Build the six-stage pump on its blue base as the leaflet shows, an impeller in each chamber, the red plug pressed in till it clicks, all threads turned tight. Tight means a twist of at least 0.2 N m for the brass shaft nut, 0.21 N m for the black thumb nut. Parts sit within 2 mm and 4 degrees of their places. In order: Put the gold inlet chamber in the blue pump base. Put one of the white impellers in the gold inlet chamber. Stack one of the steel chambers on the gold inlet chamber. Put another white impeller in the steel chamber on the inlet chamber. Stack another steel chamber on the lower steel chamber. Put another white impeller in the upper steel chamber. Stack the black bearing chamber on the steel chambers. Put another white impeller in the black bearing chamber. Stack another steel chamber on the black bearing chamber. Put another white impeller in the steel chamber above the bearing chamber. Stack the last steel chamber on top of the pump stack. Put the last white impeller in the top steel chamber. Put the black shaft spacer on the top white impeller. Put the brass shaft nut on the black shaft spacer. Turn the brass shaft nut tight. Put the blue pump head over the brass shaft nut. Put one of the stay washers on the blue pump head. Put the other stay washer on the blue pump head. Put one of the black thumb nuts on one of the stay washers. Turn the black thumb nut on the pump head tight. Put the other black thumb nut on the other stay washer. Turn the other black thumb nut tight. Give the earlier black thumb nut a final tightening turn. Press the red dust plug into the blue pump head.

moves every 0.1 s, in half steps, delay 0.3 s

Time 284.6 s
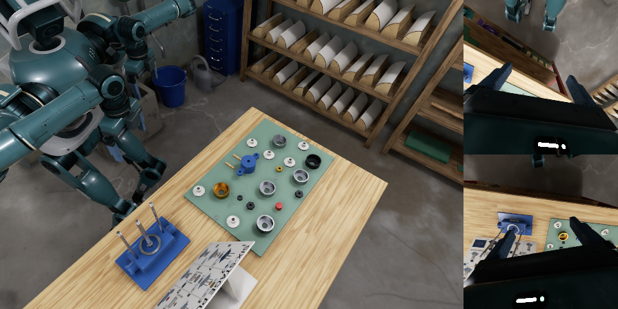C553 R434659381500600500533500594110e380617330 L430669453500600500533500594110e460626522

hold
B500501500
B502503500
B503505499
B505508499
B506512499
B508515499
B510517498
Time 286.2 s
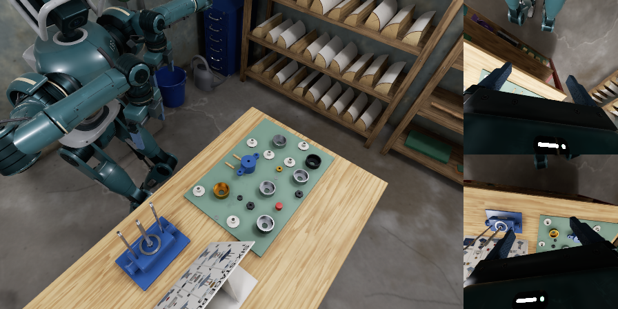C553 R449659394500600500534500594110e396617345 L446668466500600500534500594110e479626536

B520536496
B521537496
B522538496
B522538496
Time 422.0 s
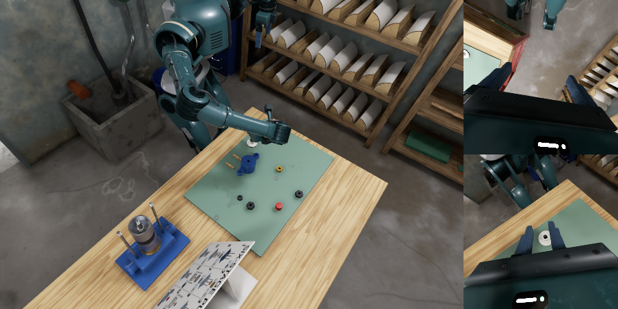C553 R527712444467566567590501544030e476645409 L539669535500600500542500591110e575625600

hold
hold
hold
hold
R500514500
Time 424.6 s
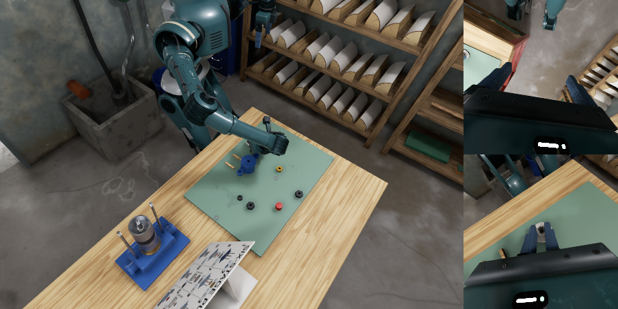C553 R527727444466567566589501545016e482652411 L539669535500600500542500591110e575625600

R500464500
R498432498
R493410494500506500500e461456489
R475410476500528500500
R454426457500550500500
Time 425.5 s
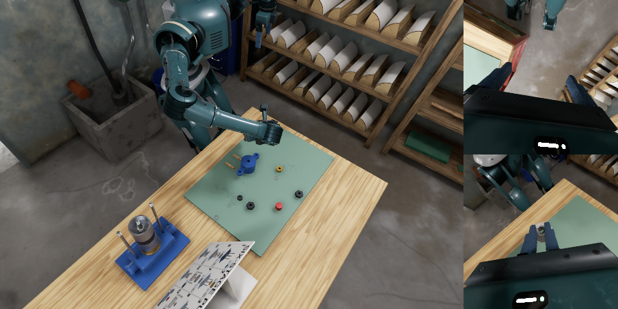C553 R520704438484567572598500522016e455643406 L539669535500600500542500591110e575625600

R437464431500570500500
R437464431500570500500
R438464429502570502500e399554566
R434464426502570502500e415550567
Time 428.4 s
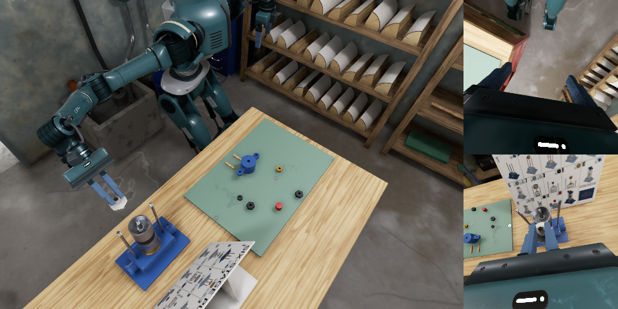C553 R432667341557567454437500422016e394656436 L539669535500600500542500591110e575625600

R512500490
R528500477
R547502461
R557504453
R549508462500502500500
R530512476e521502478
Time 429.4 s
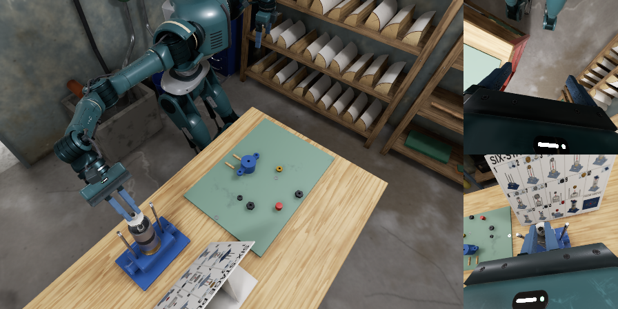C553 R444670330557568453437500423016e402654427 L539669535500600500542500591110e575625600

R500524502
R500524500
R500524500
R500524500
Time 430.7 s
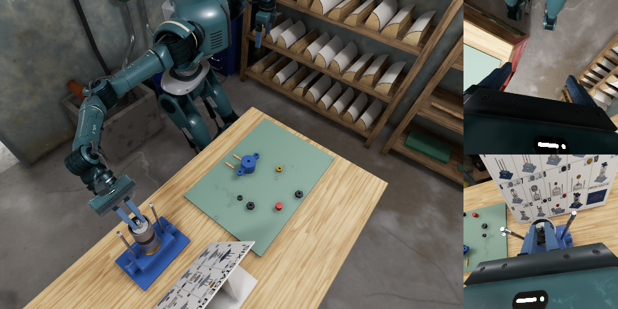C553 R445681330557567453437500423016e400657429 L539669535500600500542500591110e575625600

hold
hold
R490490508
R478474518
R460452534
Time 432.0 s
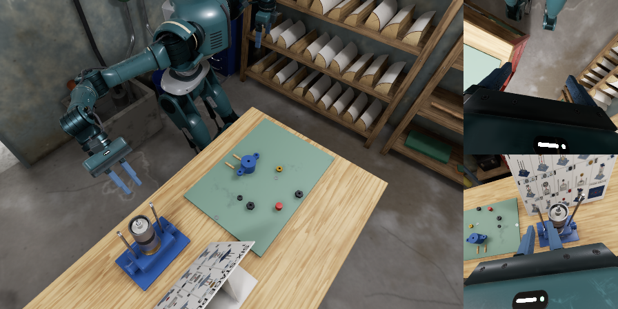C553 R443668352557567452436499423025e389657444 L539668535500600500542500591110e575625600

R610562532500510498500e514490472
R607566528500512500500e521492460
R607566526500512500500
R607566524500512498500
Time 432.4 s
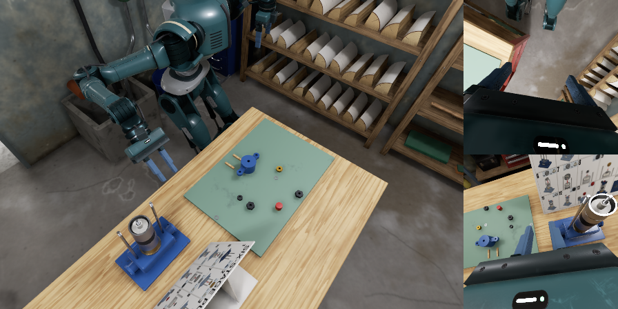C553 R464676365554567450432499426032e387657448 L539668535500600500542500591110e575625600

R607566526500512498500
R605564525500512498500
R603566525500512500500
R594570521500512500500
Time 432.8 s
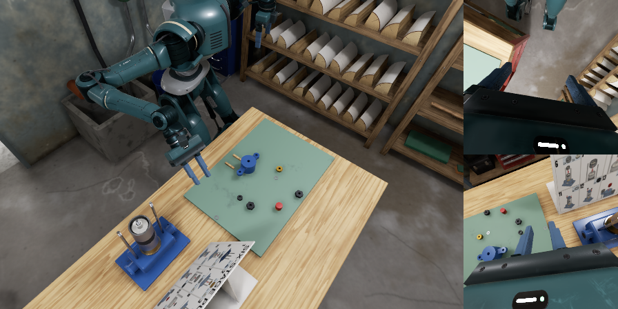C553 R490692371549567445426500433032e397655432 L539669535500600500542500591110e575625600

R578570517500510500500
R547560510
R517542506
R502522502
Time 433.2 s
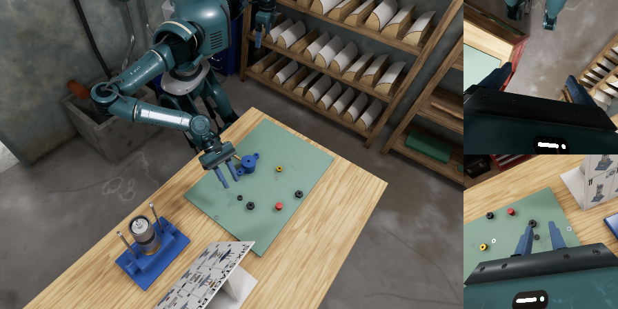C553 R511707376544567441420499440032e416652416 L539669535500600500542500591110e575625600

R500508500
hold
hold
hold
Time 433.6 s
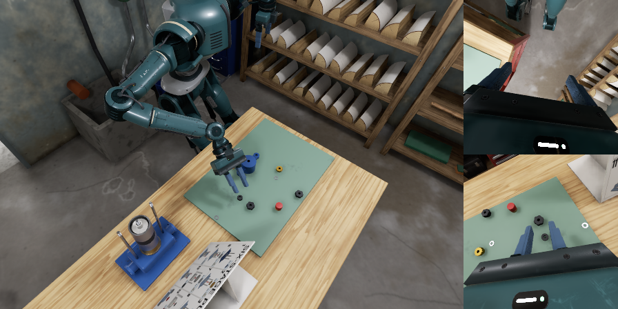C553 R515714378544567440419499441032e421651414 L538668535500600500542500591110e575625600

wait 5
Re503492497
hold
R500502500e505488497 Le498498500
R500502500e503492497
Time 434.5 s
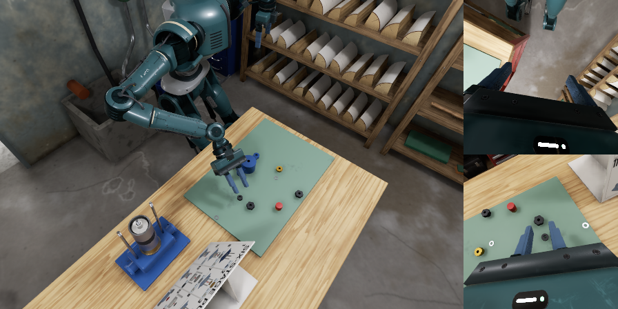C553 R515714377544567440419499441032e421651414 L539668535500600500542500591110e575625600

Re505490497 Le498500500
R502498500500500498500
hold
Re504492499 Le500502500
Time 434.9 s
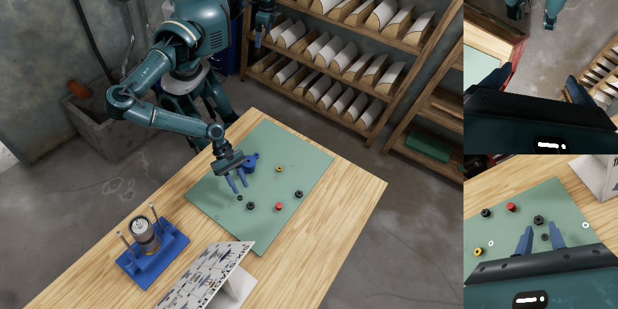C553 R515715377543567440420499441032e422649413 L539669535500600500542500591110e575625600

hold
hold
Re504490499 Le500500500
hold
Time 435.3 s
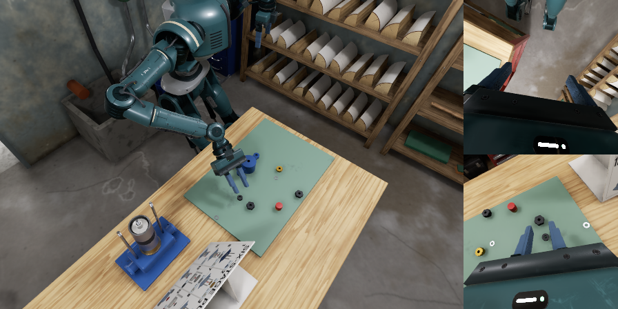C553 R515715377544567440420500441032e422647413 L539668535500600500542500591110e575625600

hold
Re505490497 Le500500500
hold
R498504502e508488500
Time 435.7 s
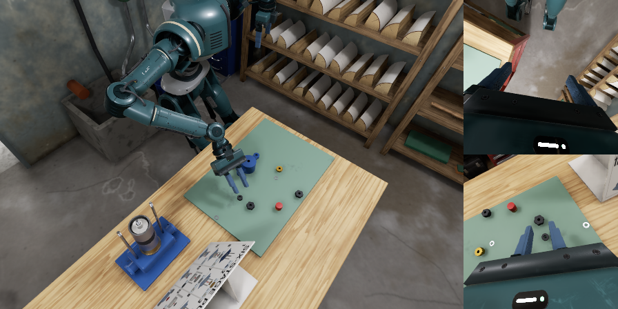C553 R515715377544567440420500441032e423646413 L539668535500600500542500591110e575625600

Re506486499
hold
R500500500e504488499
Re509482498
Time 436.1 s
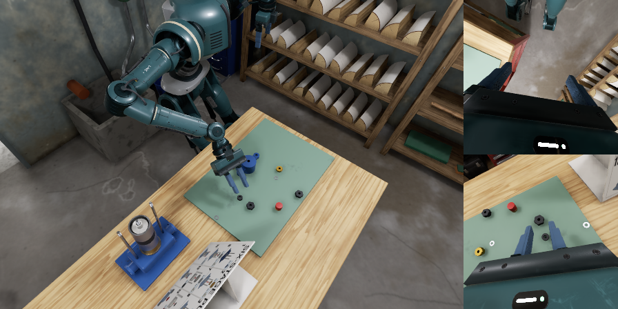C553 R515714377544567440420500441032e424643412 L539668535500600500542500591110e575625600

Re509480498
Re515478497
R500500500500502500500e513476497
R500504500e513482497
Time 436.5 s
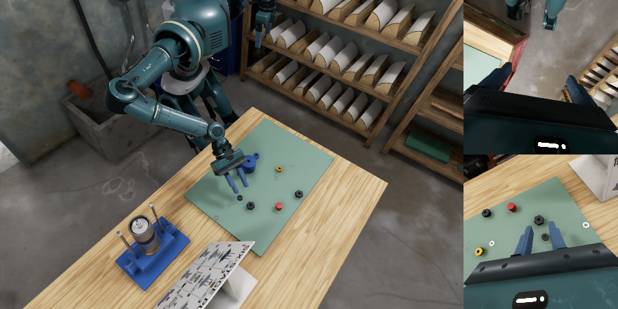C553 R515715377544567440420500440032e426640412 L539669535500600500542500591110e575625600

R500518500
R500534500
R498552500
R502562502500498500500
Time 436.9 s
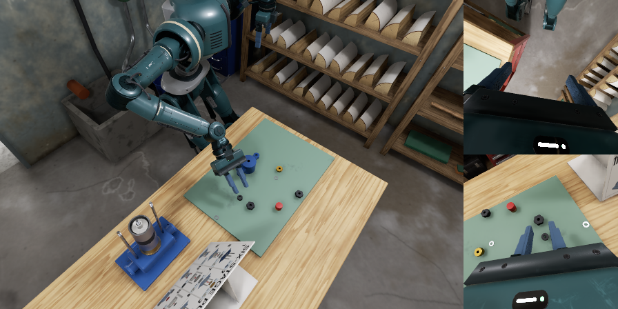C553 R515715377543567440419499441032e428638411 L539669535500600500542500591110e575625600

R509554506502498500500e489580504
R502534500500500500500e479576514
R487518493e476548515
R491506494500502500497e486522509
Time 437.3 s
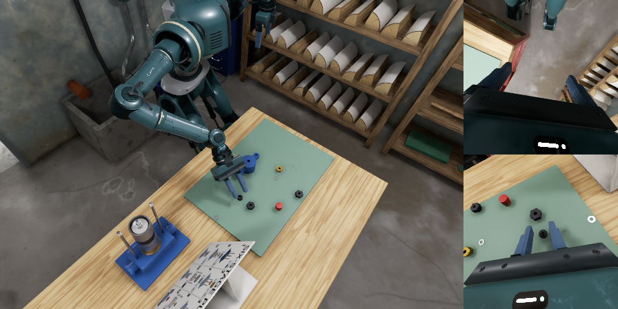C553 R516726378544567441420500440032e427653411 L539668535500600500542500591110e575625600

Re495508503
R502500500500500500497
hold
R500500500500500500497
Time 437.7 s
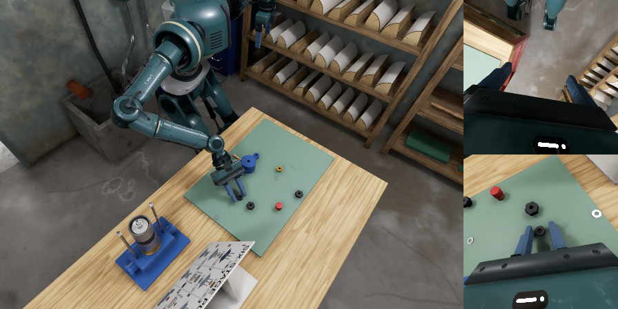C553 R515730377544568440419500441029e424659413 L538669535500600500542500591110e575625600

hold
R500500500500500500497
hold
R500500500500500500497
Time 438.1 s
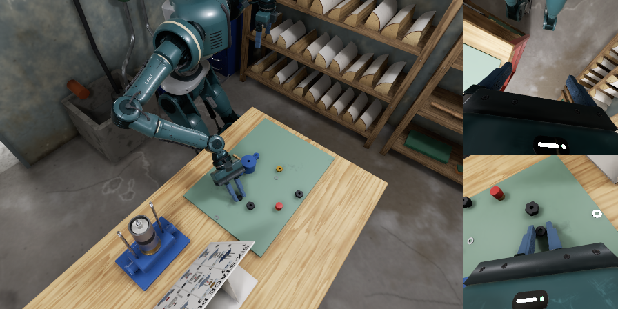C553 R515730377543568440419500441023e423660413 L539669535500600500542500591110e575625600

hold
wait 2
R502484500e496490499
R504466501498498500500e489494504
R504444501e477512513
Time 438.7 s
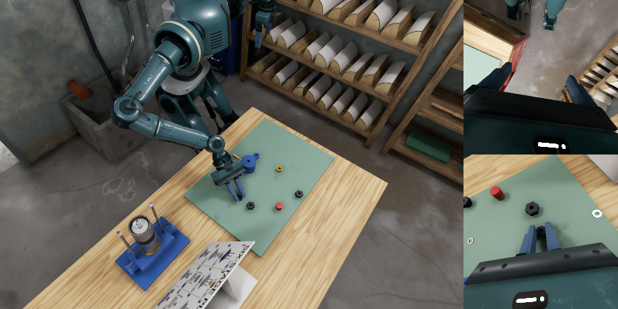C553 R515730377543568440419500441019e424659413 L539669535500600500542500591110e575625600

R500428500500500500500e467526521
R482418496500498500500e453546537
R455412490500496500500
R426416482500492500500
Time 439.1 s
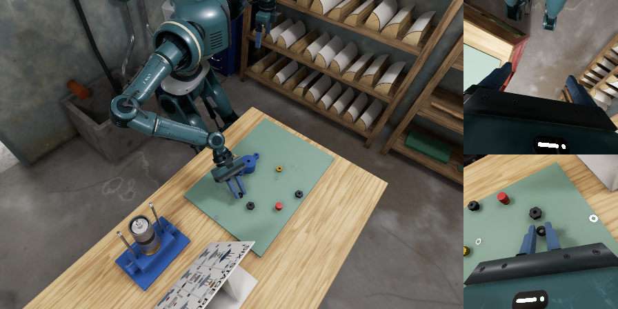C553 R516721378544567440420499440019e419661416 L539669535500600500542500591110e575625600

R407424477500490500500e433564581
R399432476498488500500e451568581
R399438476498488500500e464554570
R399438476500488500500
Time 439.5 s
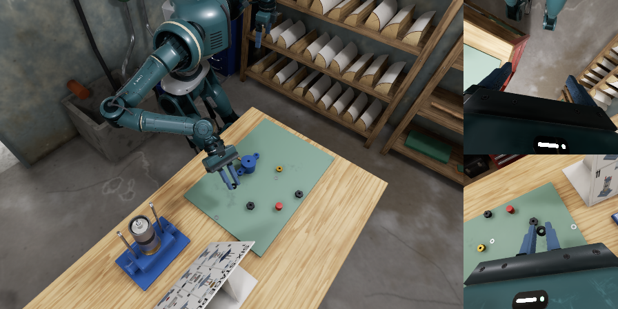C553 R504703375547567443423500437019e405674430 L539669535500600500542500591110e575625600

R399436476500490500500e483520539
R399438476500490500500e496524526
R399440474500488500500e499514512
R399444467500490500500
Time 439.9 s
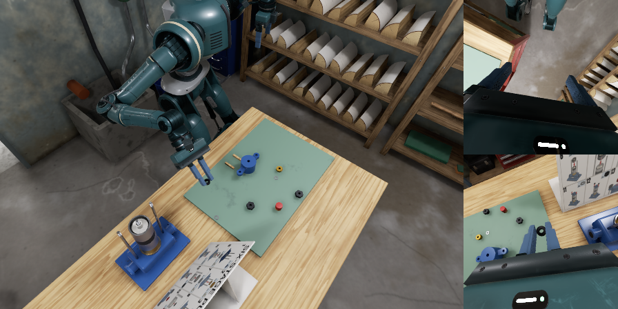C553 R482689370552567447429500430019e399682442 L539669535500600500542500591110e575625600

R399448457500492500500
R400456445500492500500
R404466434500494500500
R410476425500496500500
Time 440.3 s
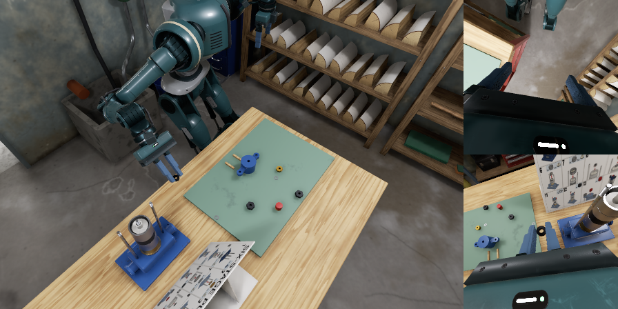C553 R463678365555567451434500425019e398684444 L539669535500600500542500591110e575625600

R419486421
R435494430500500502500
R459500452
R479500473
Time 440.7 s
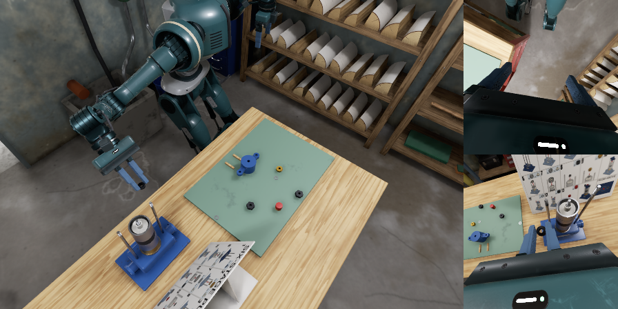C553 R443670352558567454438500422019e399677438 L539668535500600500542500591110e575625600

R491500486
hold
hold
hold
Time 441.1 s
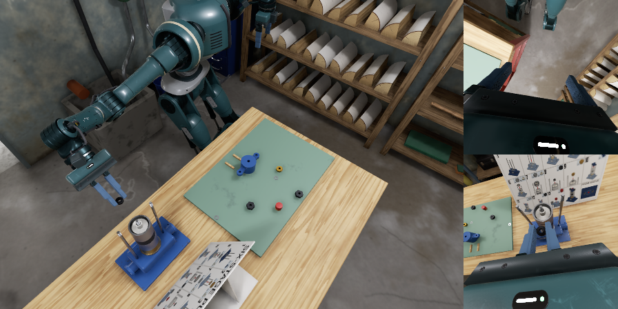C553 R433669341558567454438500421019e402671431 L539669535500600500542500591110e575625600

hold
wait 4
R515500489
R530500474
R550500458
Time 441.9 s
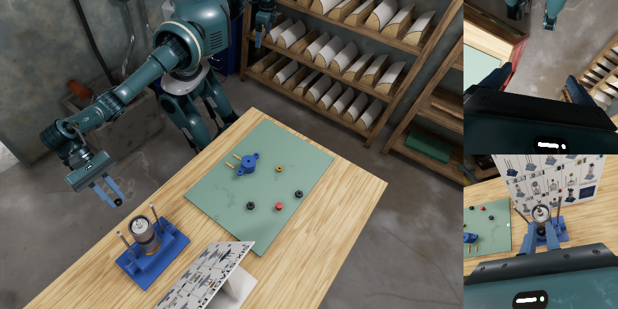C553 R433670340557567454438499422019e402670431 L539669535500600500542500591110e575625600

R560504452
R547508461
R525512479
R510516492
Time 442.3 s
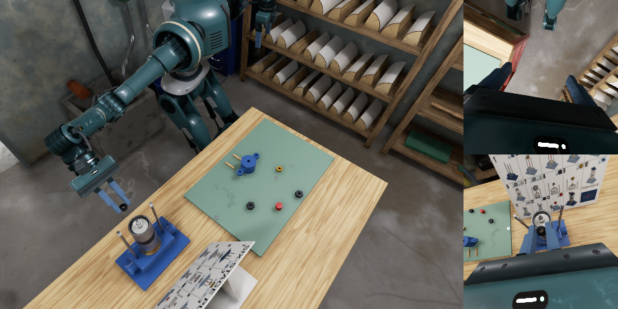C553 R438670335558568454438500422019e405668427 L539669535500600500542500591110e575625600

R505520497
R500522500
R500522500
R500518500
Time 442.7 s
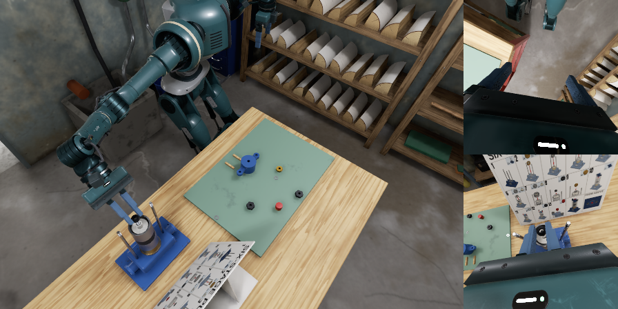C553 R446673330557568454438499422019e408666424 L539668535500600500542500591110e575625600

R500514500
R500508502
R500506500
R500502500
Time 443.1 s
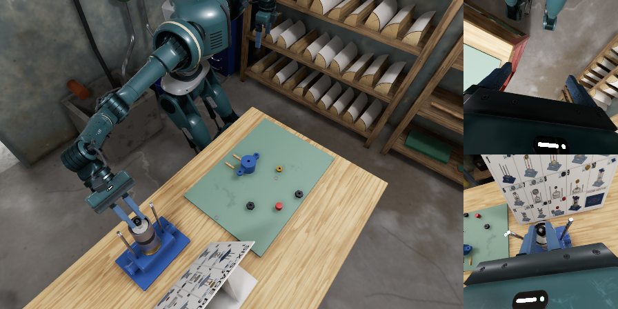C553 R446677330557568454438499422019e408667425 L539668535500600500542500591110e575625600

hold
hold
R500500500500500500508
hold
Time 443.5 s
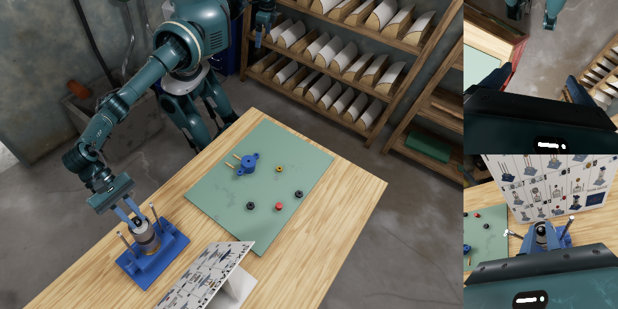C553 R446678330557567454438499422019e407668425 L539669535500600500542500591110e575625600

hold
hold
hold
hold
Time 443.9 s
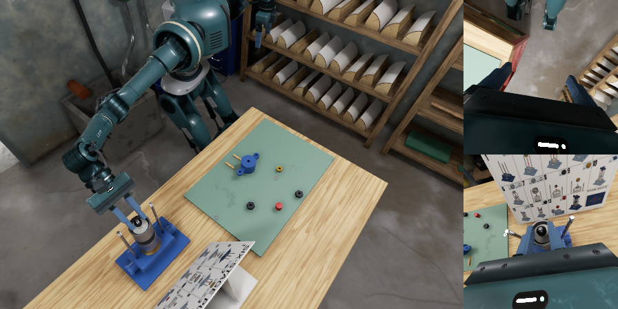C553 R446678330557567454438499422027e407668425 L539669535500600500542500591110e575625600

R490488508
R477474520
R459452536
R453434553
R481432576e487522520
R520442593
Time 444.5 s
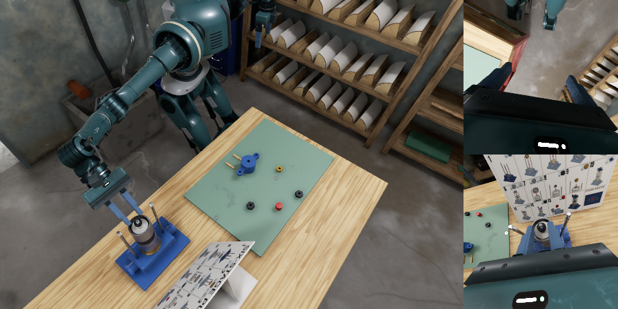C553 R442674333558567454438499422027e406668426 L539669535500600500542500591110e575625600

R553454596
R566466590
R555478567
R538486543
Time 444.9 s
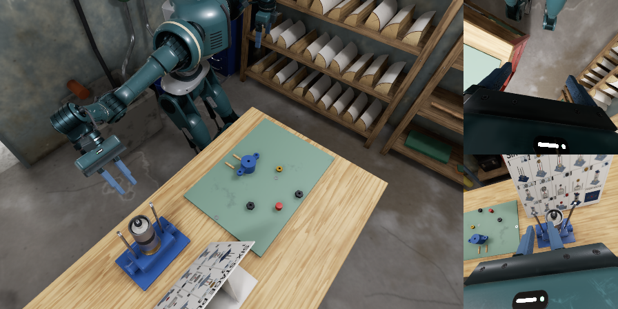C553 R441661349557567453437499422027e403672431 L539669535500600500542500591110e575625600

R520494521
hold
hold
hold
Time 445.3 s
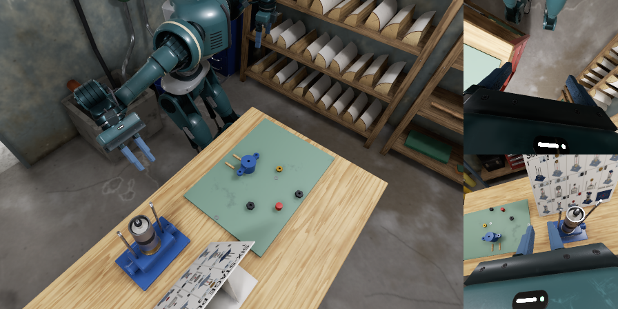C553 R451656362557567453437499422027e402676434 L539669535500600500542500591110e575625600

B499498502
B497493507
B494487514
B492480521
B489474528
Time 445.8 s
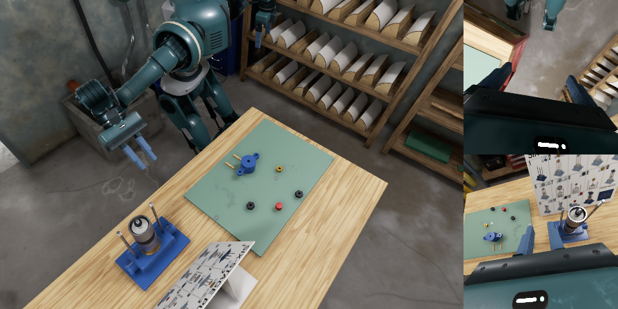C553 R452656362558567454438499422027e402676433 L538669535500600500541500591110e573625601

B488469533
B486466537
B486465538
B486466537
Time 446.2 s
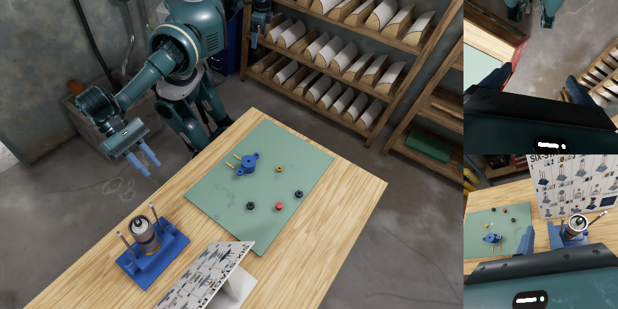C553 R457656354561567458443499418027e402676420 L531669533500600500535500594110e561625601

B487468535
B488471532
B490475527
B493481520
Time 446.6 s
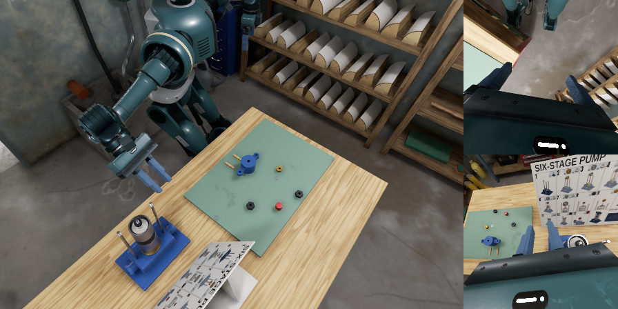C553 R465656344565567464452499412027e404676407 L522668529500600500526500597110e547625600

B495488513
B498495506
hold
hold
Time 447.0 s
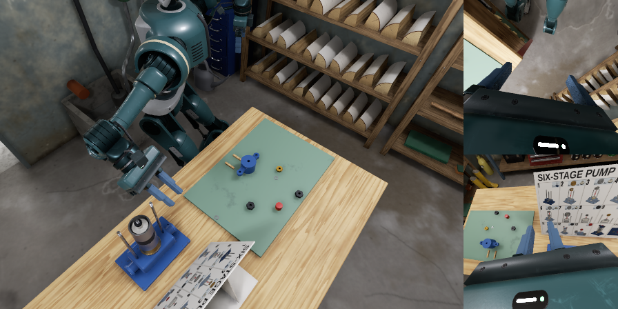C553 R473657336567567470459500409027e407676394 L514668525500600500518500598110e533625598

hold
hold
hold
Re487490503
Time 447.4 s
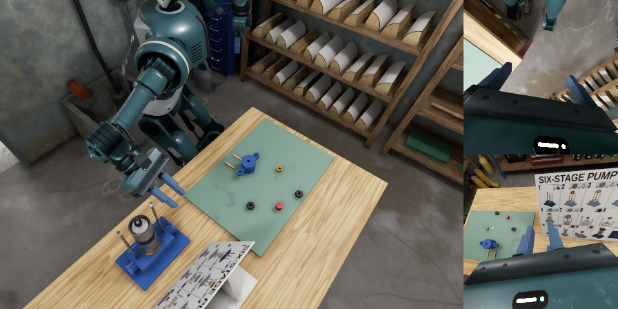C553 R474656336568567470460499408027e407676392 L514669525500600500517500599110e532625598

Re474480508
Re469474512
R500498500e469470512
Re469468512
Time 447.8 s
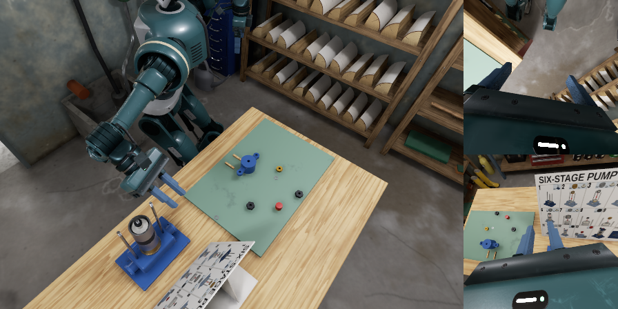C553 R474656336568567470460499408027e405674393 L514669525500600500517500599110e531625598

Re471468512
hold
Re491488504
hold
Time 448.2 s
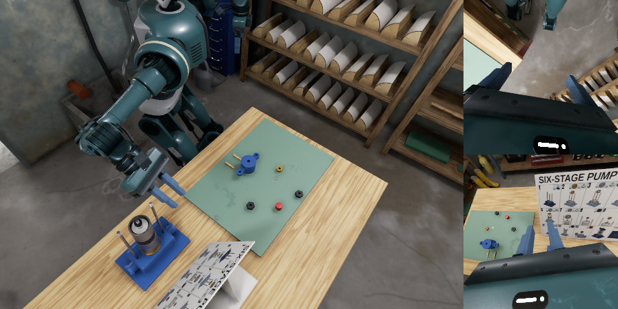C553 R474656336567568470460499408027e400669395 L513669525500600500517500599110e531625598

hold
R512508511502492502512e511510494
R527518526503484507500e523518487
R549532548503470513500e540526478
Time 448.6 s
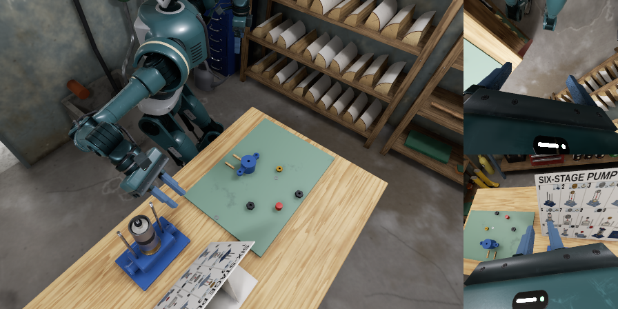C553 R474656336568568470460500408027e397666396 L513669525500600500517500599110e531625598

R567546566504458519500e554528471
R581552577505448524500e558518468
R584554582503446525500e550496468
R582554582501446525500e539474470
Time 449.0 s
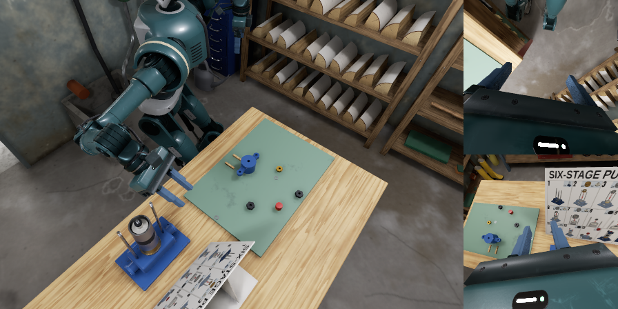C553 R479660341567571479471499404039e401669394 L513669525500600500517500599110e532625598

R580556583498446526500e544468469
R580556581494444525500e557464465
R583556580493444523500
R583556578491446523500
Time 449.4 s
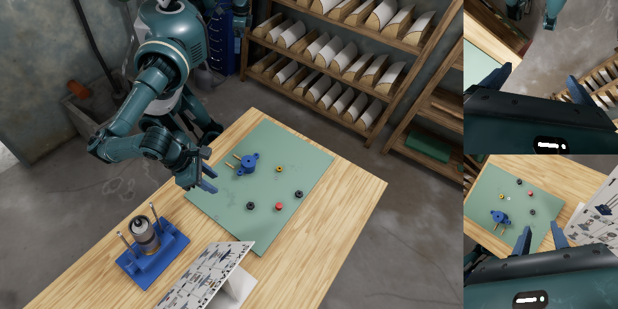C553 R499673360554584507515499401039e415667385 L513668525500600500517500599110e531625598

R581554577489446522500
R581554577485444519500
R582554575484444517500
R583554572482446515500e625402501
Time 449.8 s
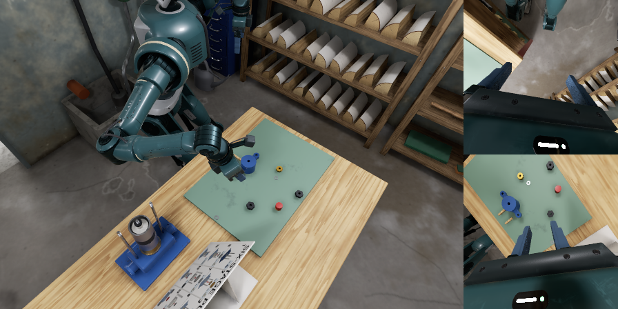C553 R514684375535592519548500412039e425659380 L513669525500600500517500599110e532625598

R585552570480446514500e637394520
R585550568477446511500e647402541
R585554570477446509500e649424560
R578558562480452506500e634450569
